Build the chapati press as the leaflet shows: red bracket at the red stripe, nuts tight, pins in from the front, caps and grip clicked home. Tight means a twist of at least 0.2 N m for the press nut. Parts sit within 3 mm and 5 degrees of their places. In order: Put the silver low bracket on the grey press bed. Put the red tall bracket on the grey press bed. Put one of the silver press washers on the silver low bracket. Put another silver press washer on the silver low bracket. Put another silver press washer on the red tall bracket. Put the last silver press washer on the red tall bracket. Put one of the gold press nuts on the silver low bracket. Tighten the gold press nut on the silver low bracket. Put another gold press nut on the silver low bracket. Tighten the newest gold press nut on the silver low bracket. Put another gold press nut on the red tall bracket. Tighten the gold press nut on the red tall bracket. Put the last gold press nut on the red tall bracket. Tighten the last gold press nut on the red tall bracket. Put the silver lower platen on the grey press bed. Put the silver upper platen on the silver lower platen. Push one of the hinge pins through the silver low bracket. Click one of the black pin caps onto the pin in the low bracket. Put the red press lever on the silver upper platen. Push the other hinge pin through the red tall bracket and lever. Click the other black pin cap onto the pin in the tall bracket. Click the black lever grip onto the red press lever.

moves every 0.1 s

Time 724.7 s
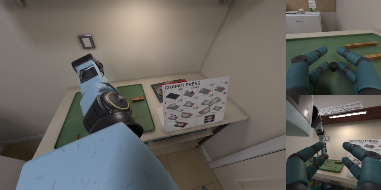C546 R548609242454450573586494550036t519474631i519526631m481526631r481473631e586583150 L405639348403523498498500600014t518512632i519482632m481486630r481515630e441552342 E563546

Li500510499m500517493r500483493
Lm500516493r500484493
Lm500516493r500484493
hold
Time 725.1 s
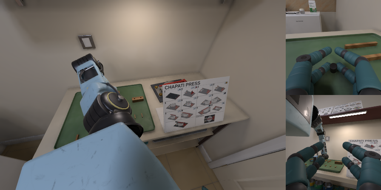C546 R548609242454450573586494550036t519474631i519526631m481526631r481473631e586583150 L405639348403523498498500600004t518510631i519489631m481488629r481513629e441552342 E563546

hold
hold
L500493499
L500486499
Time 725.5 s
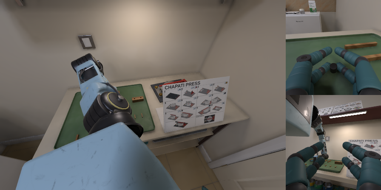C546 R548609242454450573586494550036t519474631i519526631m481526631r481473631e586583150 L405638348403523498498500600004t518510631i519490631m481488629r481512629e441552342 E563546

L500472499
L499460499
L499450499
L499448498
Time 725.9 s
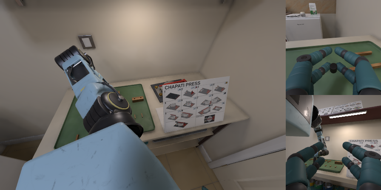C546 R548609242454449573586494550036t519474631i519526631m481526631r481473631e586583150 L405625348403523498498500600004t518510631i519490631m481488629r481512629e434543336 E563546

L499461499
L499478499
hold
hold
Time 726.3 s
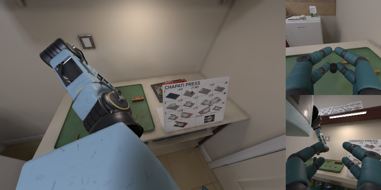C546 R548609242454449573586494550036t519474631i519526631m481526631r481473631e586583150 L405617348403523498498500600004t518510631i519490631m481488629r481512629e431536331 E563546

hold
hold
L507505520499506491500
L514511541498512482500
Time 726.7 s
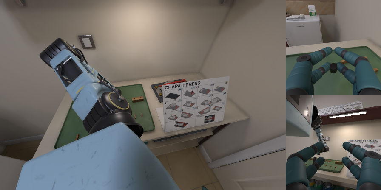C546 R548609242454449573586494550036t519474631i519526631m481526631r481473631e586583150 L406618352404527500500501600004t518510631i519490631m481488629r481512629e431536331 E563546

L521515558498517474500
L525516562497519471500
L530514562495520470500e491495488
L536512560493521469500e490498488
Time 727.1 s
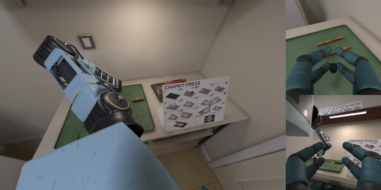C546 R548609242454450573586494550036t519474631i519526631m481526631r481473631e586583150 L414625372419556516521502598004t518510631i519490631m481488629r481512629e429533328 E563546

L541509556491521469500e491501490
L546506552490522468500e493503493
L552501547487523467500e494506495
L556496541485524467500e495509498
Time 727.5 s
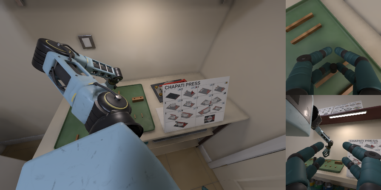C546 R548609242454450573586494550036t519474631i519526631m481526631r481473631e586583150 L431628390449583522544504590004t518510631i519490631m481488629r481512629e427535326 E563546

L557490533482524467500e497513501
L557484525480524468500e500515505
L554477516478524469500e504518510
L551470509476525470500
